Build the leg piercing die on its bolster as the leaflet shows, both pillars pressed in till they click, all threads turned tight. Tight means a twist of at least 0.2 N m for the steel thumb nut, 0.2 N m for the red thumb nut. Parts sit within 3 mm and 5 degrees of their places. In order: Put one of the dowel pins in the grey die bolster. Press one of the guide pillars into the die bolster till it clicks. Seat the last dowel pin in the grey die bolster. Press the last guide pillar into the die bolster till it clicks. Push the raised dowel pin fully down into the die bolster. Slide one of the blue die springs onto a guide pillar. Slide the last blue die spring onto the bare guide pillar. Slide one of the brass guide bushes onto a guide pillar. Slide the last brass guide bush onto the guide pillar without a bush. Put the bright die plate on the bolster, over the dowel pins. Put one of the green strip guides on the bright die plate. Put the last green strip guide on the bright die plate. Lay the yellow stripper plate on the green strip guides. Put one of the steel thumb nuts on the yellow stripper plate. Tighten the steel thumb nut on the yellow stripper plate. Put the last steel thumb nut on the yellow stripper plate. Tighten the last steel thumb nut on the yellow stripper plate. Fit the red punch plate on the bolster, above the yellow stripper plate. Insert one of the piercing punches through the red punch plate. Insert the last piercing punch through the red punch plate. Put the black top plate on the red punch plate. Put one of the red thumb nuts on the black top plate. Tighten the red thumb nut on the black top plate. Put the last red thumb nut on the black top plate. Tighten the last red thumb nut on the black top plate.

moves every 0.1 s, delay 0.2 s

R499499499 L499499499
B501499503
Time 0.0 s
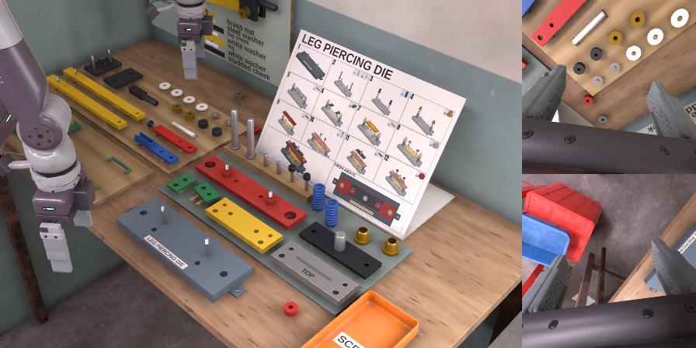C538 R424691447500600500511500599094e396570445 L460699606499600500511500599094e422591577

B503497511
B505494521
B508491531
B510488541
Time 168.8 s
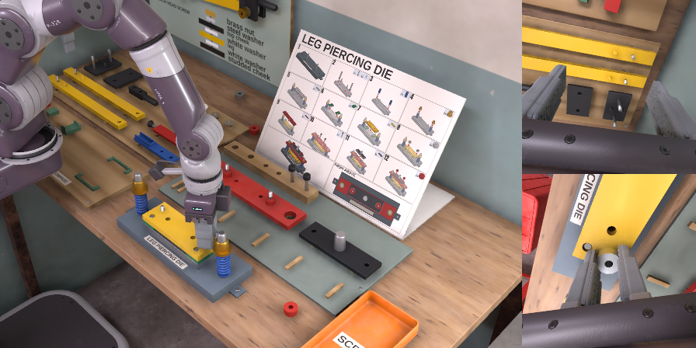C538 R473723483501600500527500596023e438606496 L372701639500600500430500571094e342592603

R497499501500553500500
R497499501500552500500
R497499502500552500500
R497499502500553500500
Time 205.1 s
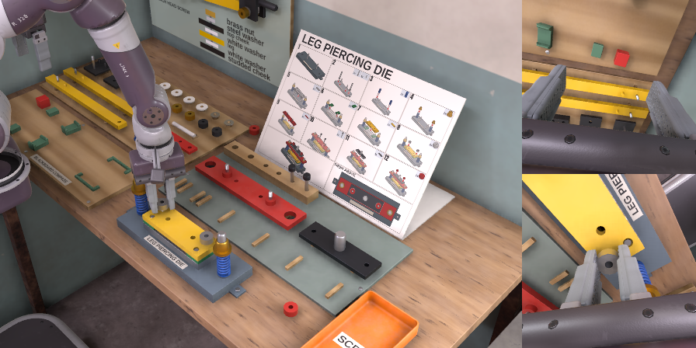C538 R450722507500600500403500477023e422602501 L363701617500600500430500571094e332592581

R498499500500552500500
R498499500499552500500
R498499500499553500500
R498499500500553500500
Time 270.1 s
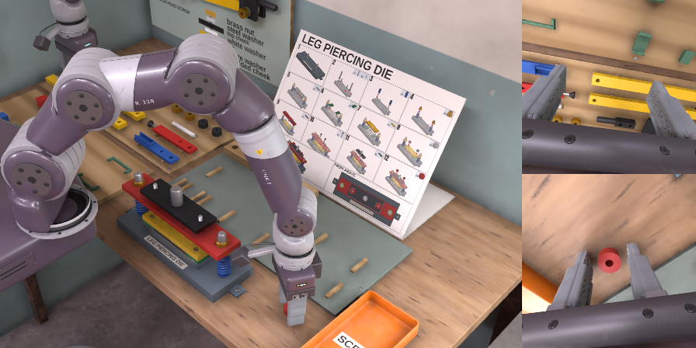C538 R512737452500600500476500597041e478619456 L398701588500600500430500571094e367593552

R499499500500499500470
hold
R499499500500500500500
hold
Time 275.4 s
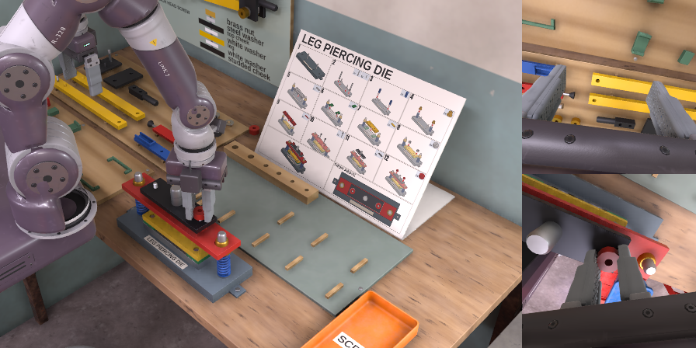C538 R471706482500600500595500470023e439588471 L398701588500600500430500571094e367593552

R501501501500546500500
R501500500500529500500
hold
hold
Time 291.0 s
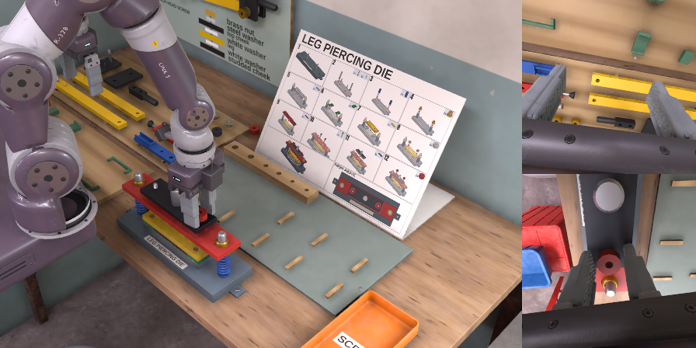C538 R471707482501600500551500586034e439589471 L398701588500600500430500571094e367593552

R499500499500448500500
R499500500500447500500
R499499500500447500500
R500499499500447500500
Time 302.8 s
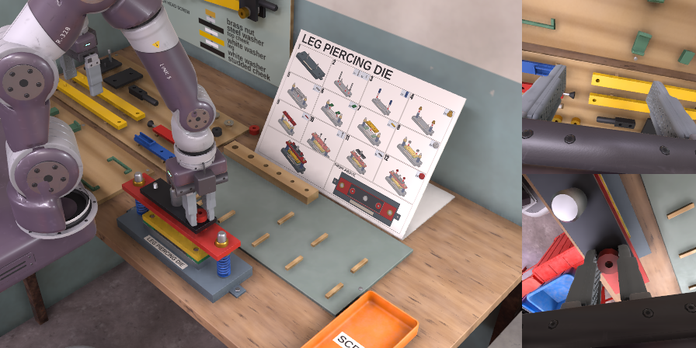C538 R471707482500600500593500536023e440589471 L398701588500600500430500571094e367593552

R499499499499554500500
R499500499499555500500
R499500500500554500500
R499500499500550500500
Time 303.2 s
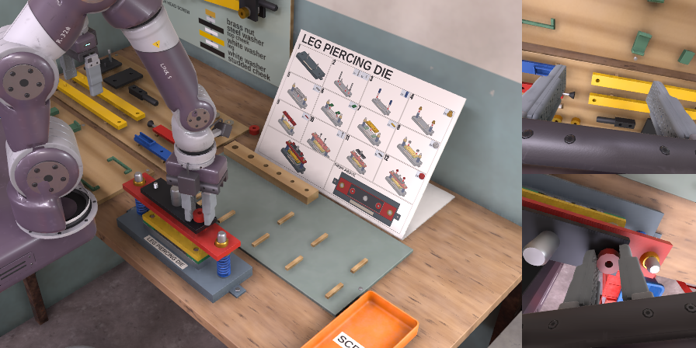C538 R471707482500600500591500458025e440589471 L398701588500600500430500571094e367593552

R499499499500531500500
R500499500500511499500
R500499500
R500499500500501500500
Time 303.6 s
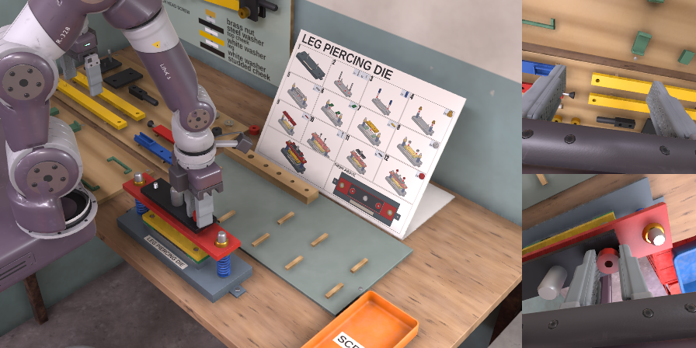C538 R471707482500600500553500416025e440589471 L398701588500600500430500571094e367593552

hold
hold
R500499499500489500510
R500499499500477500500
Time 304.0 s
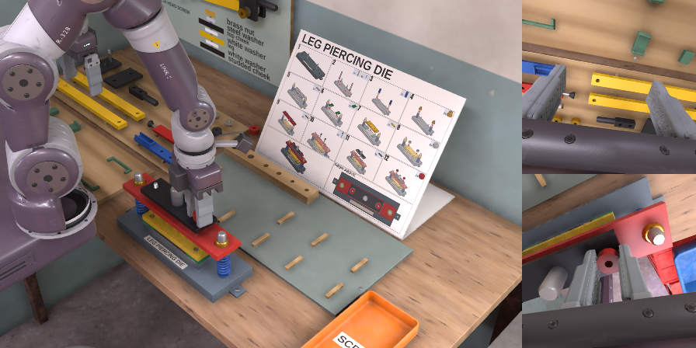C538 R471707482500600500553500415024e440589471 L398701588500600500430500571094e367593552

R499499500500467500500
R499500500500460500500
R499500499500458500500
R499499499501458500500
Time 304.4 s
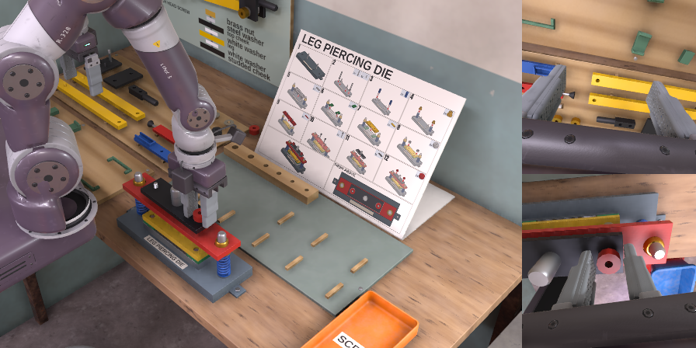C538 R471707482500600500582500442034e440589471 L398701588500600500430500571094e367593552

R499499500501457500500
R499499500500460500500
R500500499500476500500
R500500499500492500500
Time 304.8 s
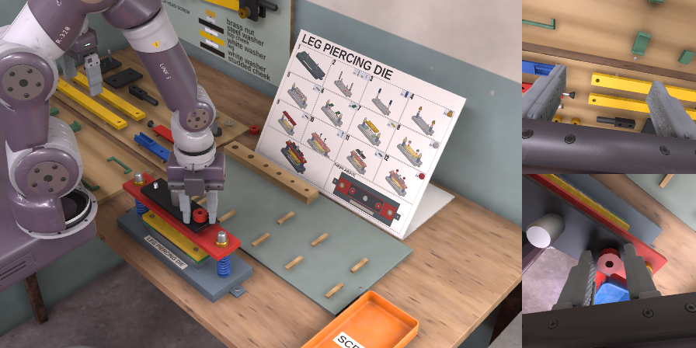C538 R471707482500600500600500504034e440589471 L398701588500600500430500571094e367593552

hold
R499499500
R499499500500503500465
R499499500500512500500
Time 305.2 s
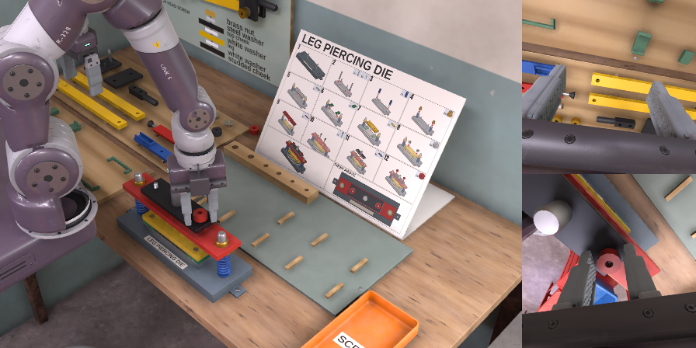C538 R471707482500600500598500518034e440589471 L398701588500600500430500571094e367593552

R499499500500523500500
R499499499500536500500
R500499499500543500500
R499499499500529500500
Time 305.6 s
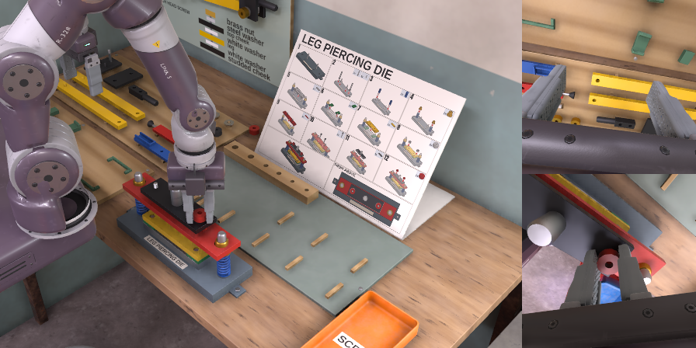C538 R471707482500600500600500493024e440589471 L398701588500600500430500571094e367593552

R500499500500511500500
hold
hold
R500500500500519499500
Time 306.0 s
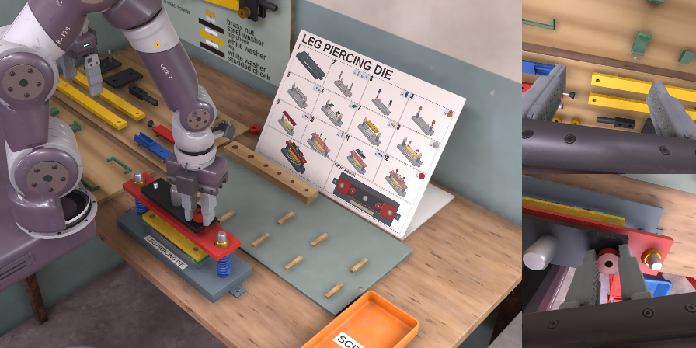C538 R471707482500600500591500460025e440589471 L398701588500600500430500571094e367593552

R500500500500534499500
R499499499500524500500
R499499499500508500500
hold
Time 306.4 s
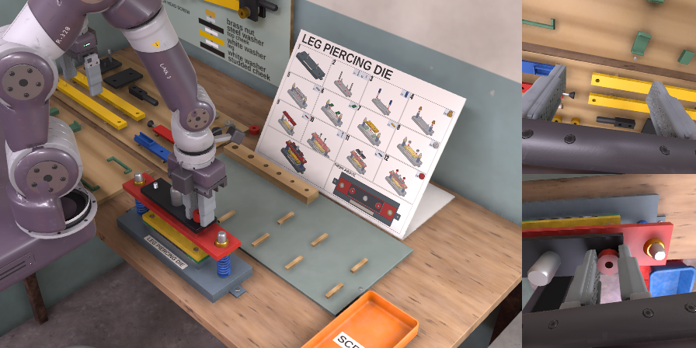C538 R471707482500600500575500434023e440589471 L398701588500600500430500571094e367593552

hold
R499499499500490500511
R499499499500477500500
R499499499500465500500
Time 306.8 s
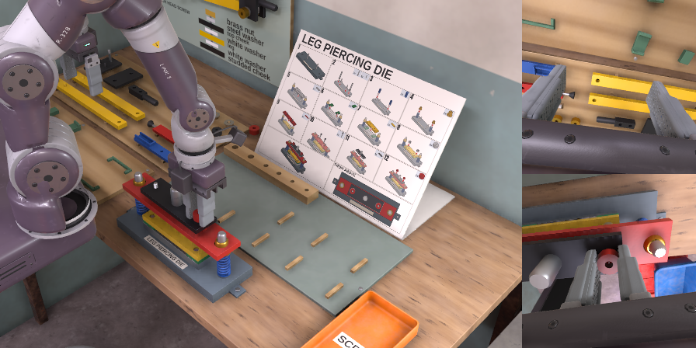C538 R471707482500600500575500434023e440589471 L398701588500600500430500571094e367593552

R500500500500457500500
R500500500500454500500
R499499499500453500500
R499499499500453500500
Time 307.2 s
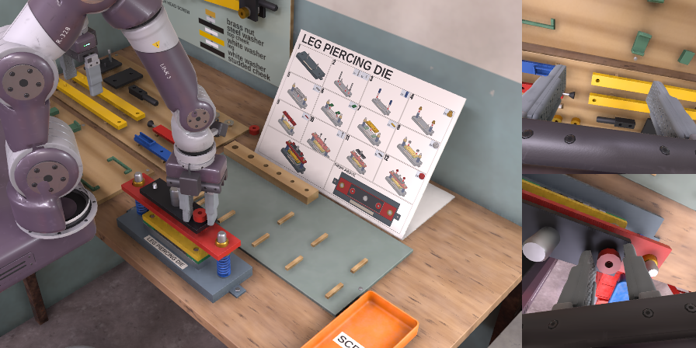C538 R471708482500600500599500484034e440589471 L398701588500600500430500571094e367593552

R499499500500454500500
R500499500500454501500
R500500499500453501500
R499500499500453500500
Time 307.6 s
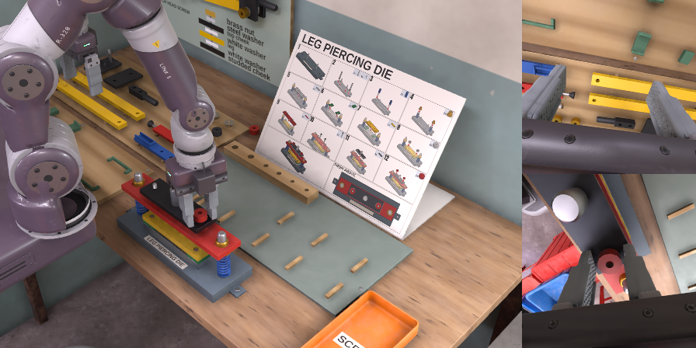C538 R471707482500600500585500553034e440589471 L398701588500600500430500571094e367593552

R499499500501454500500
R499499500501454500500
R499499499500457500500
R499499499500473500500
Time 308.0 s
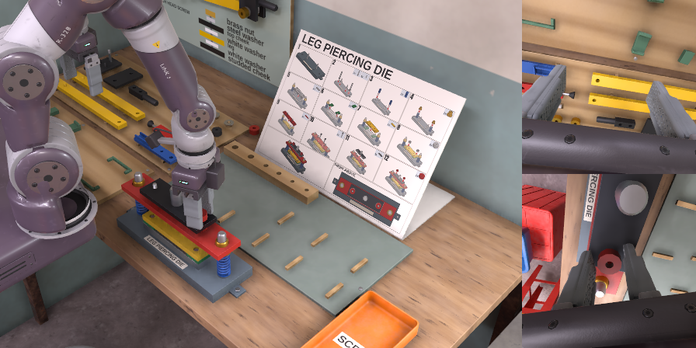C538 R471707482500600500529500596034e440589471 L398701588500600500430500571094e367593552

R500499500500491500500
hold
hold
R499500500500512500466
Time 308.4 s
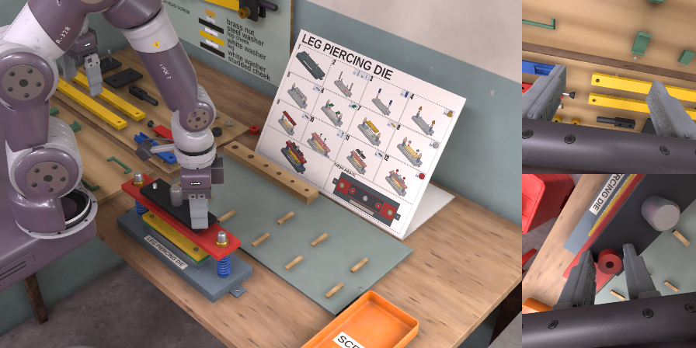C538 R471707482500600500496500600034e440589471 L398701588500600500430500571094e367593552

R499500499500525500500
R499500499500539500500
R499500499500550500500
R499500499500554500500
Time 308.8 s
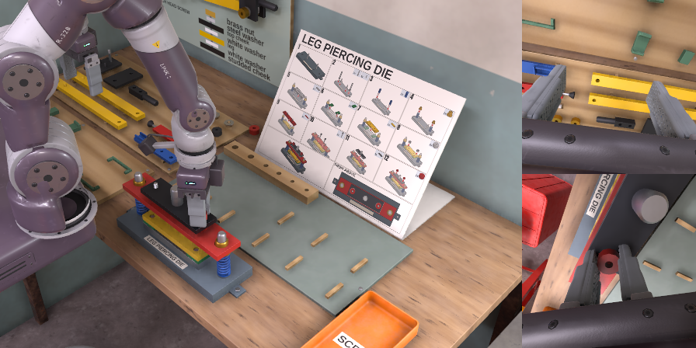C538 R471707482500600500521500598025e440589471 L398701588500600500430500571094e367593552

R499499499500554500500
R499499499499554500500
R499500499499551500500
R499500500500532499500
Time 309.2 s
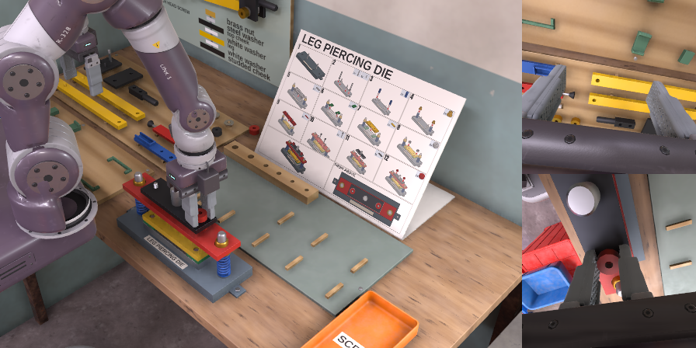C538 R471707482500600500585500552025e440589471 L398701588500600500430500571094e367593552

hold
R499499499500502500500
hold
hold
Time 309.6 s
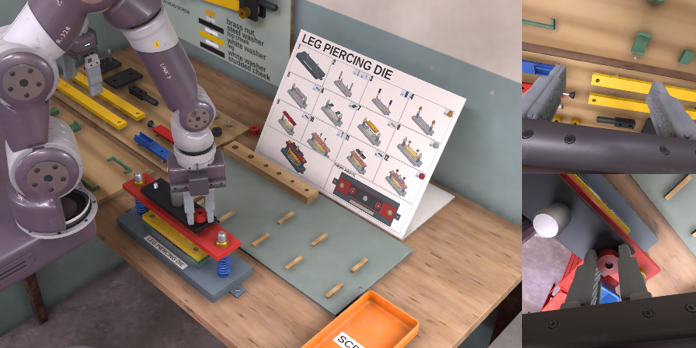C538 R471708482501600500599499515023e440589471 L398701588500600500430500571094e367593552

R499499499500518500500
R499499499500533500500
R499499499500524500500
R499499500500510500500
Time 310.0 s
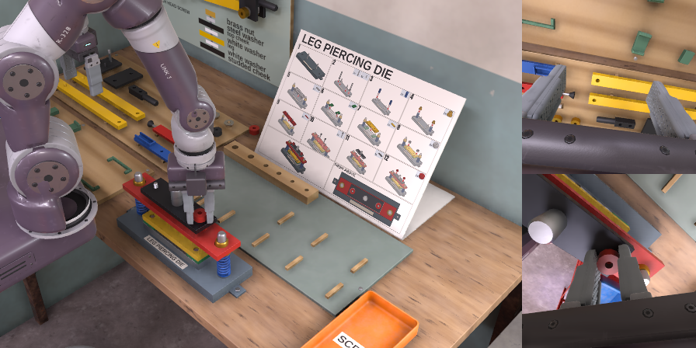C538 R471707482500600500600500498024e440589471 L398701588500600500430500571094e367593552

hold
hold
R499499500500501500512
hold
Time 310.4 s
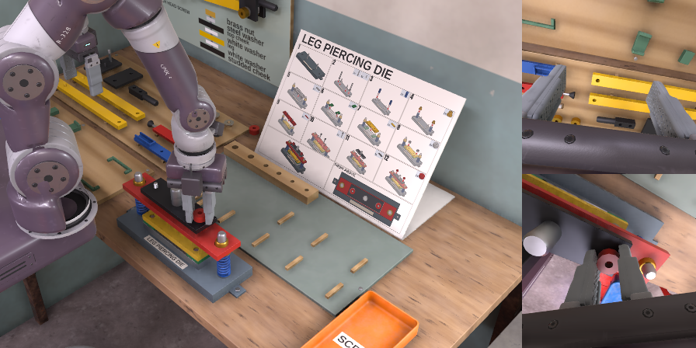C538 R471707482500600500599500483024e440589471 L398701588500600500430500571094e367593552

hold
hold
R500500499
hold
hold
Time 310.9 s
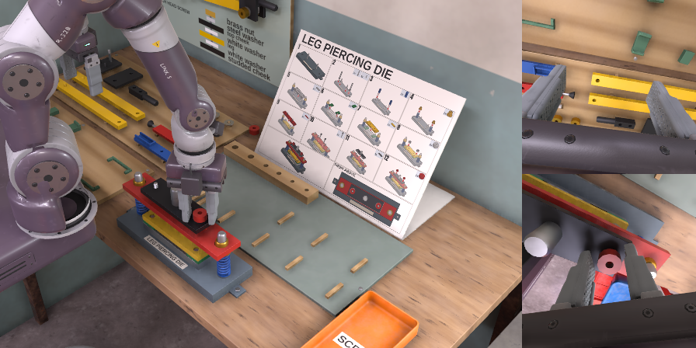C538 R471707482500600500598500483036e440589471 L398701588500600500430500571094e367593552

hold
R499489500 L508491500500503500460
R500477499 L519484501500506500460
R506470494 L533487502500508500460
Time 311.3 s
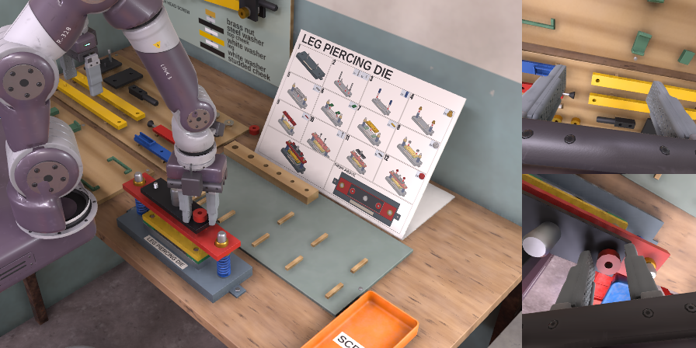C538 R471707482500600500598500483036e440589471 L398700588500600500430500571094e367593552

R514468488 L545494502500510500481
R525474481 L552499503500511500500
R533483475 L554502504500511499500
R535494472 L555505504500511499500
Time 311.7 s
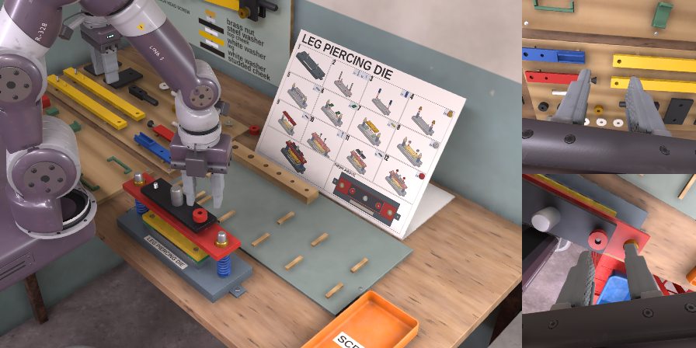C538 R475694478501600500598499483036e432584467 L415696589499600500440499580042e374594553

R533503473 L554507503500511499500
R523510480 L553508503500511499500
R513513488 L552509504500512498500
R505509495 L550509504502511494500
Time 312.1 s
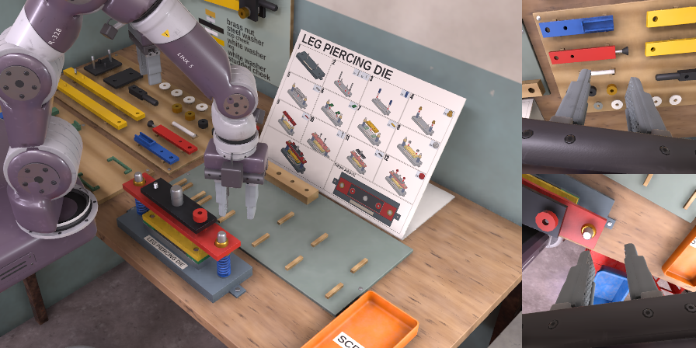C538 R490693467500600500598500483036e440586464 L439698591499600500454499589042e389602558

L548509504503510490500
L546508504504509487500
L544508504505509484500
R499499499 L544507504505509482500
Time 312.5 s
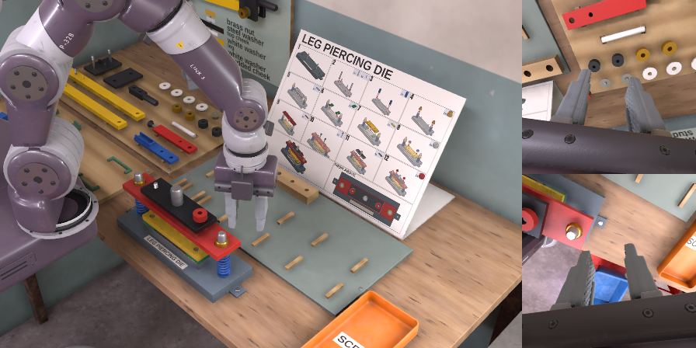C538 R492696465500600500598500483036e445588463 L461703593508600502470500595042e402614560

L544508504504509482500
R499499500 L544508504504509482500
L542508504503508482500
L535508503502507485500
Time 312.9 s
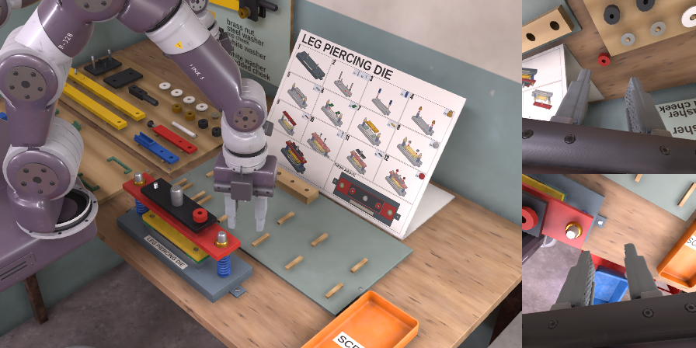C538 R492696465500600500598500483036e445588463 L481707594532595505483500599042e407621561

L526507503502505488500
L514503502501503492500
hold
hold
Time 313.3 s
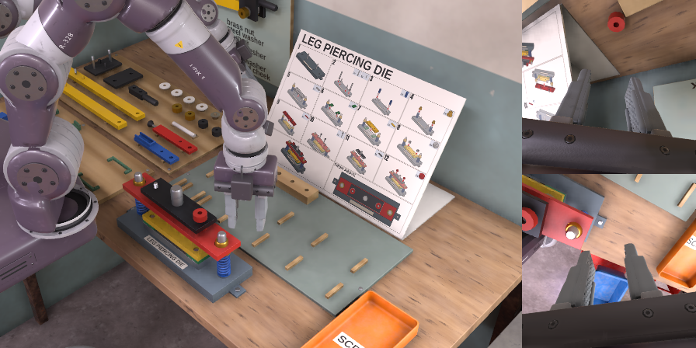C538 R492696465500600500598500483036e445588463 L495711595550587504492500600042e411630563

hold
hold
hold
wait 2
L498499501
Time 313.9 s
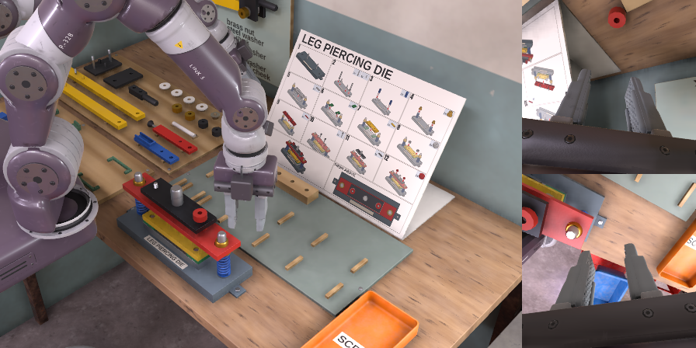C538 R492696465500600500598500483036e445588463 L496710595552586504493500600042e411631563

hold
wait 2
L499510499
L500521499
L500526499
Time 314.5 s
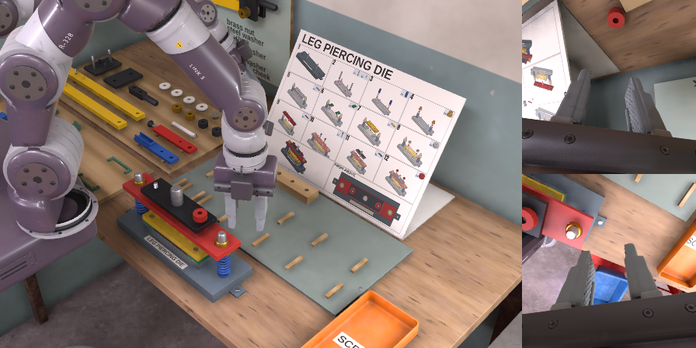C538 R492696465500600500598500483036e445588463 L496711595552586504493500600042e411631563

L499526499
L498527500
L499527500
L499527500
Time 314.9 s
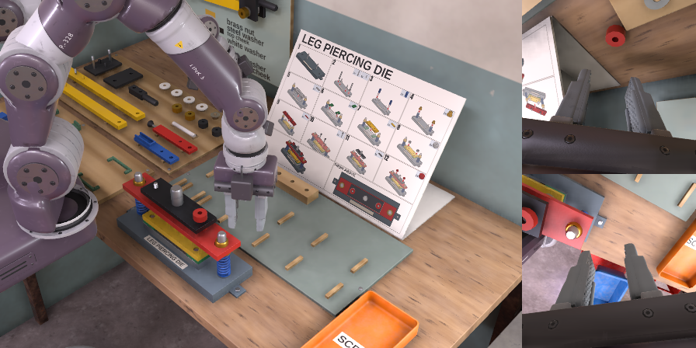C538 R492696465500600500598500483036e445588463 L496721595551586504493500600042e413638564

L499525500
L498520500
L498514500
L499506500
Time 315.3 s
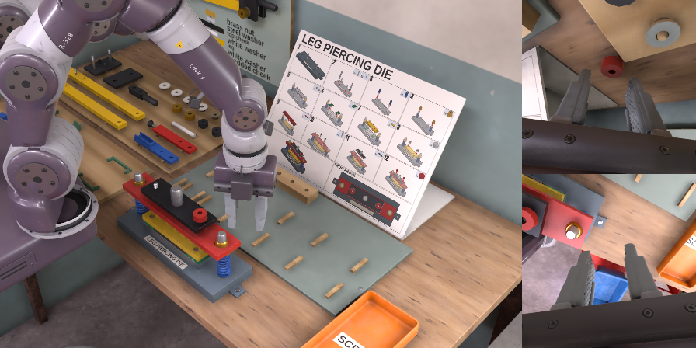C538 R492696465500600500598500483036e445588463 L496734595551586504493500600042e414648565

hold
L499500500
hold
L499500500500501500460
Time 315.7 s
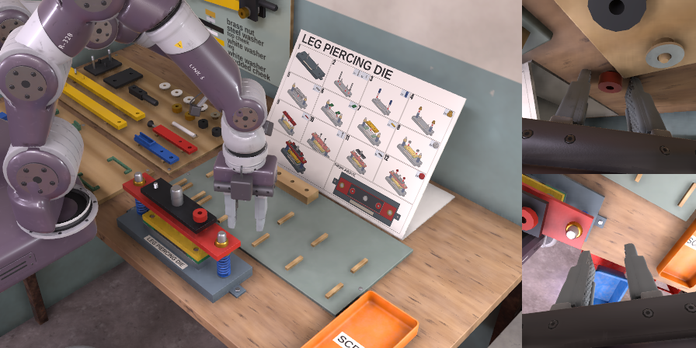C538 R492696465500600500598500483036e445588463 L496738595552586504493500600042e415651565

L499500500500501500460
L499500500500500500475
hold
hold
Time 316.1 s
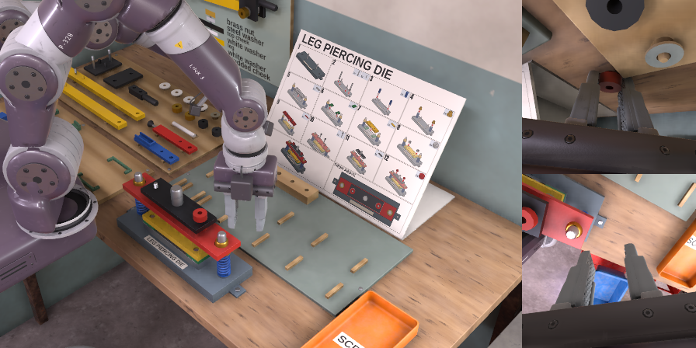C538 R492696465500600500598500483036e445588463 L496738595551586503493500600025e415651565

hold
L499489500
L498477499
L497470497500501501500
L494469493500501504500
L488470482500503507500
